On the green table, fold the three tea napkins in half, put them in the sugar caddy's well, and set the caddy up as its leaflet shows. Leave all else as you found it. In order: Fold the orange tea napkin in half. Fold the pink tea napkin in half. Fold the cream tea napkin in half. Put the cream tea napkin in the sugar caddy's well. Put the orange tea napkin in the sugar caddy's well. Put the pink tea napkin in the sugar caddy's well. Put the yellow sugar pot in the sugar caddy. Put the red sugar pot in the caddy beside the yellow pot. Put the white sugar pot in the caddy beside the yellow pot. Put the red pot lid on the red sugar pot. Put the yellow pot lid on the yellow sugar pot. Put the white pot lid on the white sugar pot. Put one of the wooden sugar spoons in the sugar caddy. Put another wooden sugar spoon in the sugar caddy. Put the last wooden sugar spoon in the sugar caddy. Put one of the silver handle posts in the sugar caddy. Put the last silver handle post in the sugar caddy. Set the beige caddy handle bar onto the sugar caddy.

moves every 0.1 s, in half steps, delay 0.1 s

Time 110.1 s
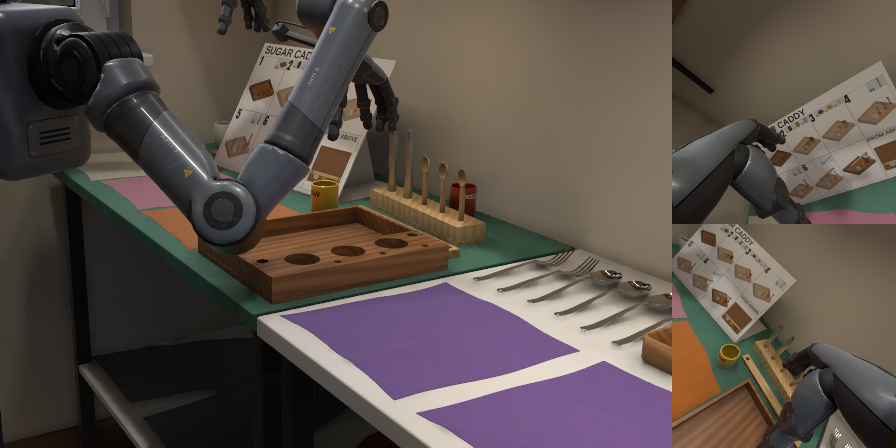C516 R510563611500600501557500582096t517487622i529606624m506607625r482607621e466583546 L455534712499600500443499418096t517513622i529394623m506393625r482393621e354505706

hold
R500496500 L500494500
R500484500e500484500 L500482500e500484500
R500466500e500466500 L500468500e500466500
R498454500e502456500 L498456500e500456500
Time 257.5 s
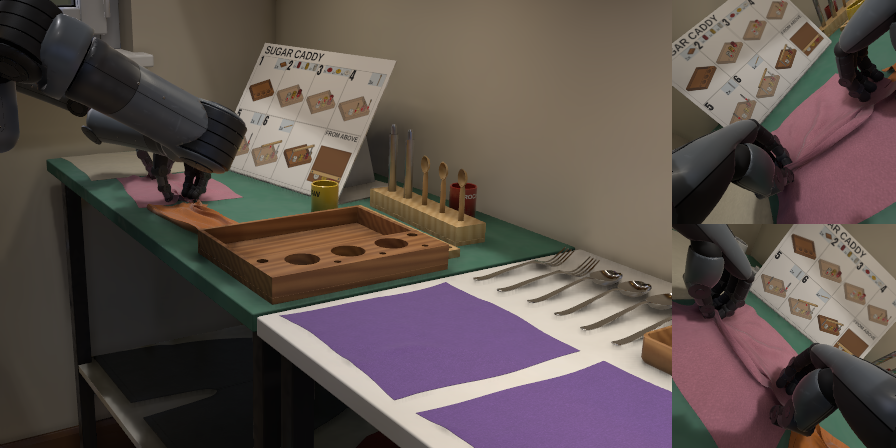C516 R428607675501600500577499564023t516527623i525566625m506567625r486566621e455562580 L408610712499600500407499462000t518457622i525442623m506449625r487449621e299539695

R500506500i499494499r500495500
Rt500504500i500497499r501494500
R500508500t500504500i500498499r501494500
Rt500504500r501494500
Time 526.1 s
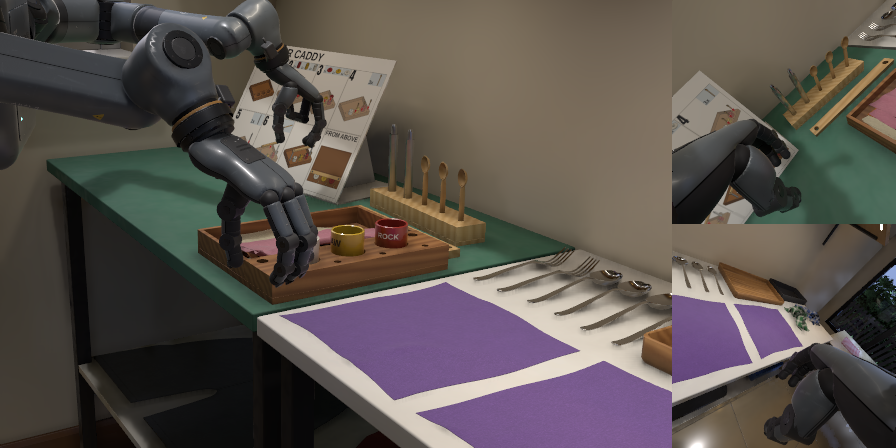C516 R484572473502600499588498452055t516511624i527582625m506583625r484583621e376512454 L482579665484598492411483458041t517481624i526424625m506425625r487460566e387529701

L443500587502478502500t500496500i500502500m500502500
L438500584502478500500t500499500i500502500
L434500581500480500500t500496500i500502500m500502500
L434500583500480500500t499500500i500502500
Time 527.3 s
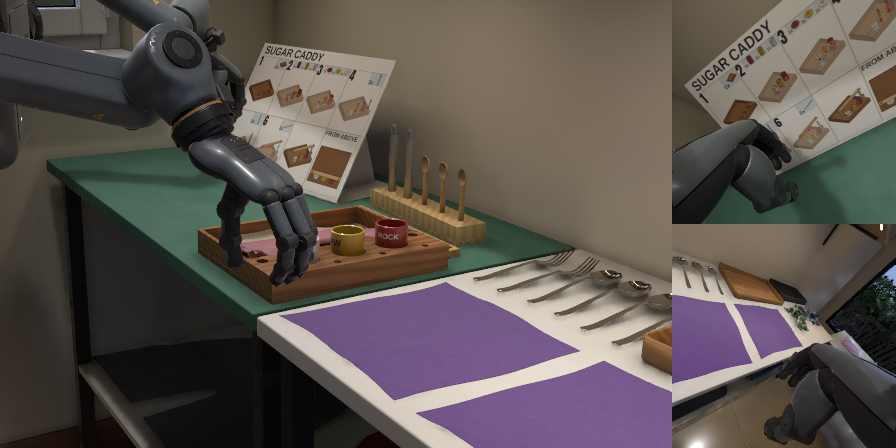C516 R484572473502600499588498452055t516511624i527582625m506583625r484583621e376512454 L441579721490599487439484422027t517474623i526431624m506431624r487460566e349491693

L445496590505488497500t500497500i500501500m500501500
L443496589507488497500t500499500
L447494590507488497500
L453498591505490497500
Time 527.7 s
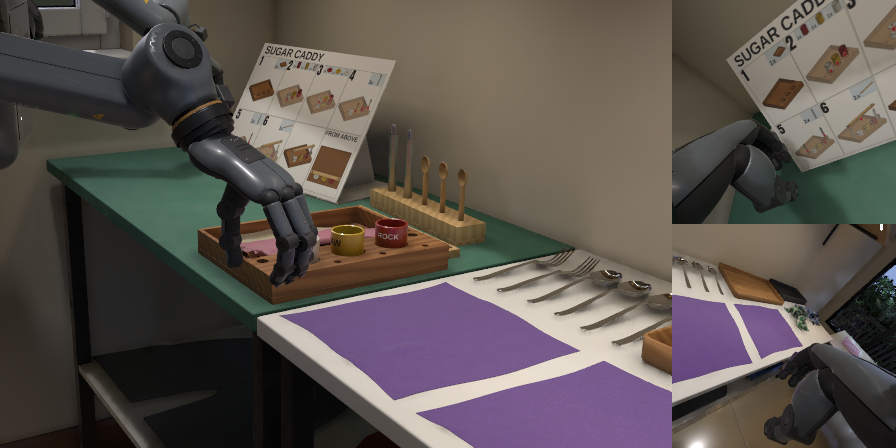C516 R484572473502600499588498452055t516511624i527582625m506583625r484583621e376511454 L429578740494599490446488416026t517474623i525431625m506431625r487460566e346486689

L474510589507496495500
L496522587509504496500
L519534585509510496500
L536544582509514494500
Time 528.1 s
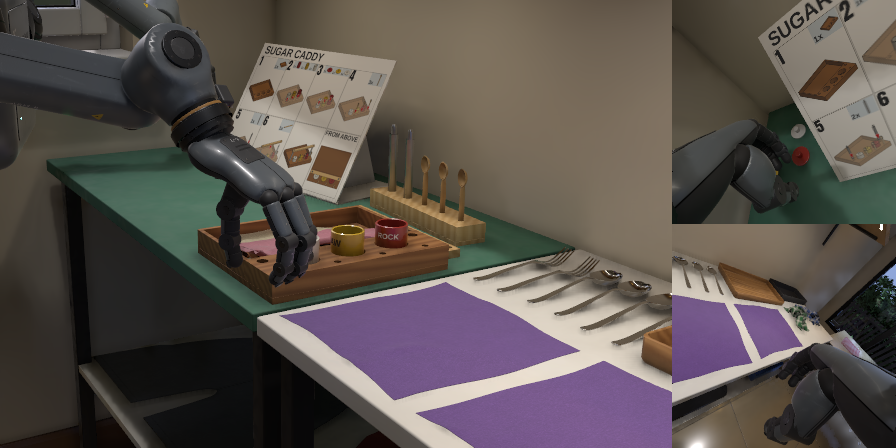C516 R484572473502600499588498452055t516511624i527582625m506583625r484583621e376511454 L425581760497600495447494416027t517475623i525432625m506431624r487460566e347490691

L543554565509514496500
L545558545507508497500
L536550525
L524534511502502498500
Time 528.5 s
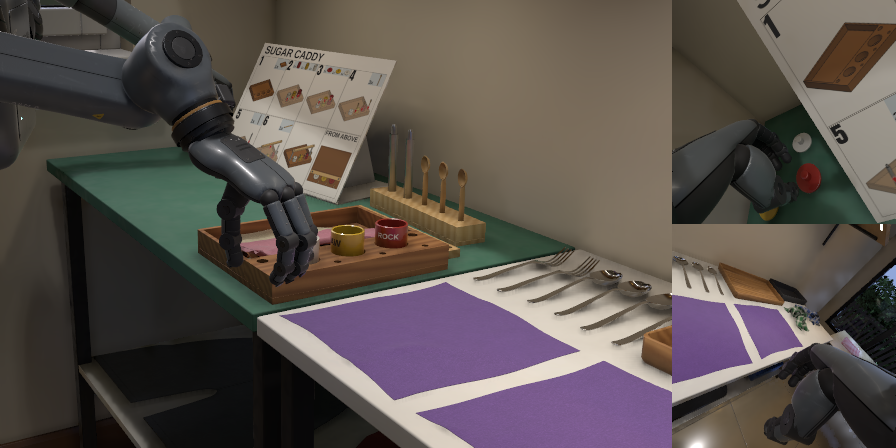C516 R484572473502600499588498452055t516511624i527582625m506583625r484583621e376511454 L433593772499600499440499420027t517475623i525432625m506431624r487460566e354505700

L514516503
hold
hold
hold
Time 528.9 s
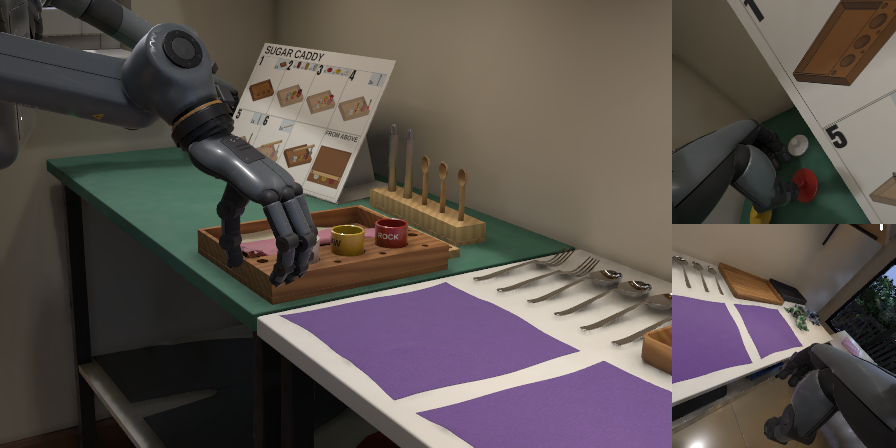C516 R484572473502600499588498452055t516511624i527582625m506583625r484583621e376511454 L436596773500600500439500420027t517475623i525432625m506432624r487460566e357510702

L500504500
L500508500
L500516500t500496499i500502499m500502499
L500522500t500499500i500502500m500502500
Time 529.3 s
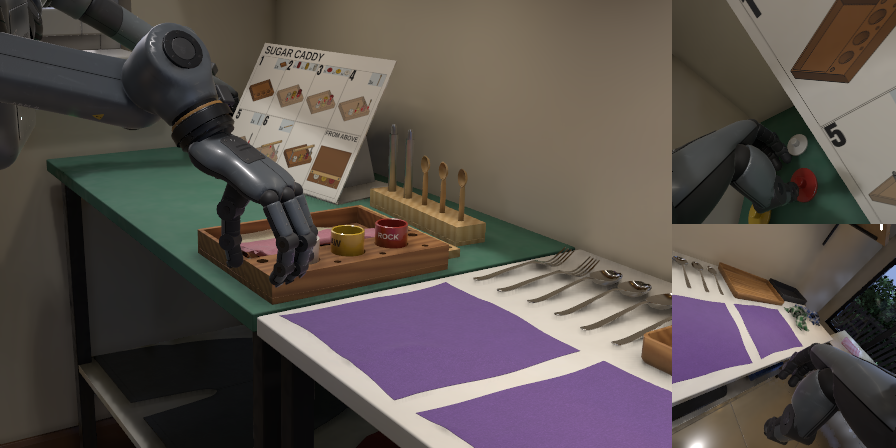C516 R484572473502600499588498452055t516511624i527582625m506583625r484583621e376511454 L436597773500600500439500420027t517474623i525432624m506432624r487460566e357510702

L500524500t501495500i500502500m500502500
L500524500t500500501i500500501
L500526500t500498500i500501500m500501500
L500524500500498500500t500502500
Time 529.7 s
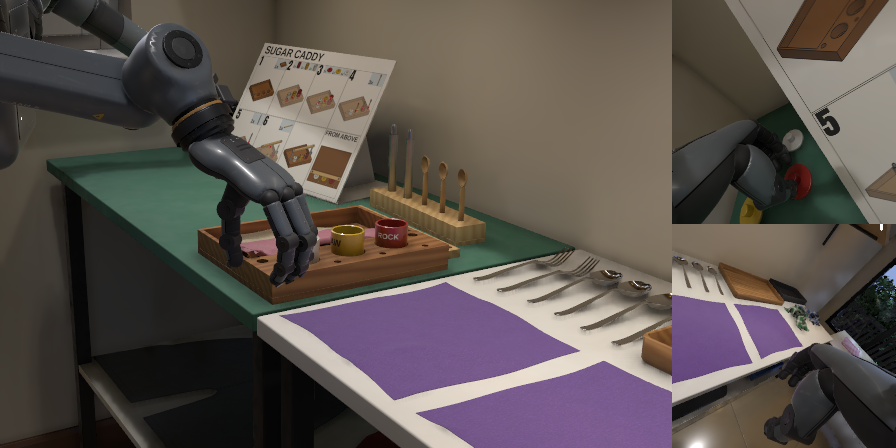C516 R484572473502600499588498452055t516511624i527582625m506583625r484583621e376511454 L436602773500600500439500420022t517471624i525433625m506434624r487460566e358513702

L500516500
L500510500
L500504500m500499500
hold
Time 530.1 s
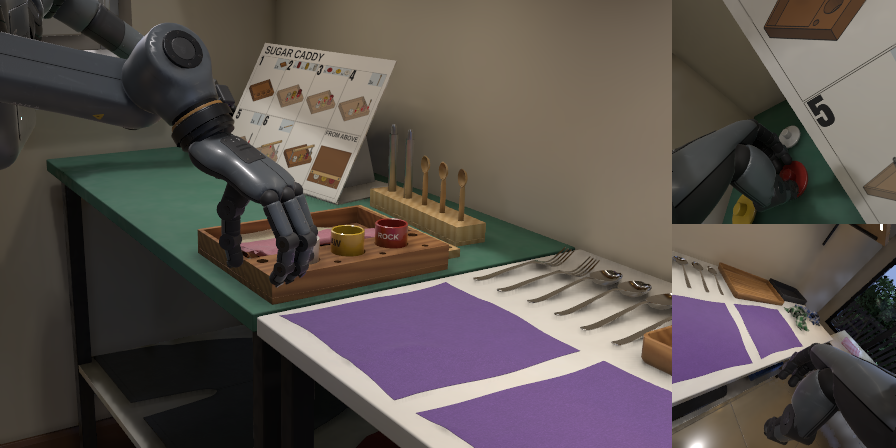C516 R484572473502600499588498452055t516511624i527582625m506583625r484583621e376511454 L436606773500600500440499420023t517473623i525434624m506434624r487460566e359516703

L500500500
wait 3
L500500500
L500502500
hold
L500504500
L500504500
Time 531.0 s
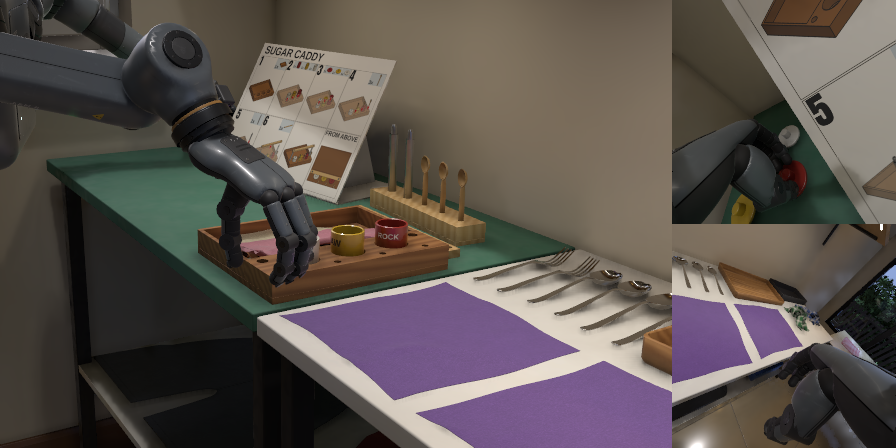C516 R484572473502600499588498452055t516511624i527582625m506583625r484583621e376511454 L436606773500600500440500420023t517473623i525434624m506433624r487460566e359516703

L500504500
L500504500
hold
L498504500
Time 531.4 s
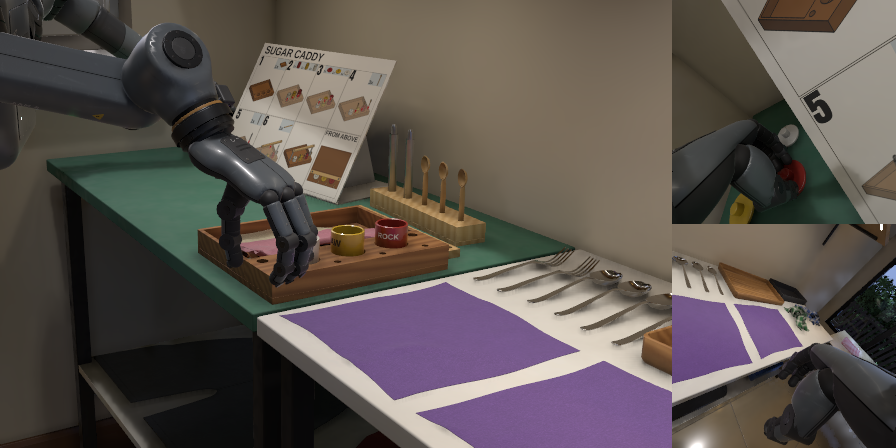C516 R484572473502600499588498452055t516511624i527582625m506583625r484583621e376511454 L436607773500600500440500420023t517473623i525434624m506433624r487460566e359517703

L500500500
hold
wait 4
Lt500495500i500504500m500504500
hold
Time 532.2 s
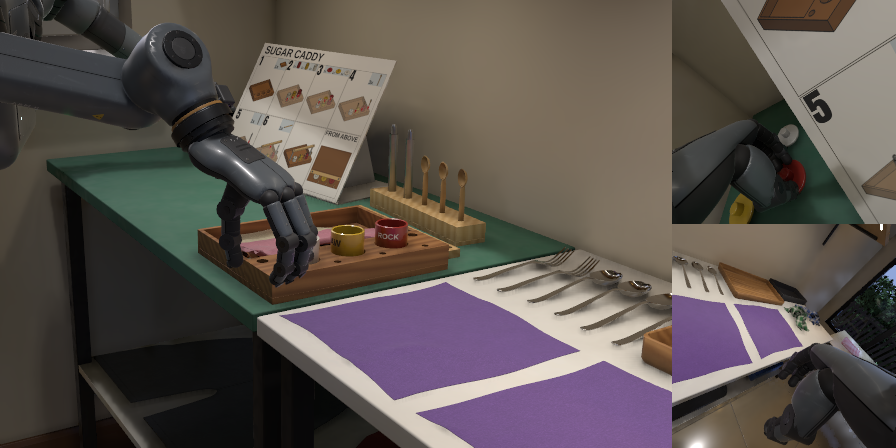C516 R484572473502600499588498452055t516511624i527582625m506583625r484583621e376511454 L436607773500600500440500420023t517473623i525434624m506433624r487460566e359517703

Lt500501500i500504500m500504500
Li500504500m500504500
Lt500503500i500504500m500504500
Li500504500m500505500
